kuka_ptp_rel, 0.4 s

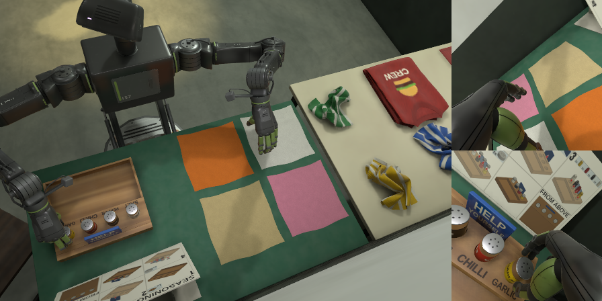R joints 99 76 -93 107 76 -63 30, 496 -365 85, -1 -1 -100, 100 8 -1, 47, tips 15 16 124, 24 78 125, 7 78 125, -10 41 61, -22 40 56. L joints 102 75 -70 118 83 -89 41, 430 329 206, 0 0 -100, -100 0 0, 96, tips 15 12 123, 21 -106 124, 4 -106 125, -13 -107 122, -28 -104 102. Torso joints 281. Base. Camera 862 -83 1216, -37 26 -89, 37 92 11

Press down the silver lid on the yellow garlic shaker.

R: PTP_REL {A1 0.25, A2 -0.13, A3 0.25, A4 -0.21, A5 0.30, A6 -0.41, A7 -0.20}
R: GRIP(46.3)
R: SET_ring({ring_x -0.5, ring_y -0.1, ring_z 3.1})
R: SET_little({little_x 0.4, little_y -0.9, little_z 2.3})
